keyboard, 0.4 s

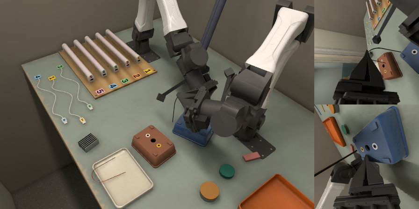R 133 607 559, 45 66 -59, -40 75 53, 0. L 61 489 537, -83 27 48, 28 96 -5, 0. Camera 647, -1 70 71, 100 1 0

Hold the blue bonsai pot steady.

L> d3 f4 w3
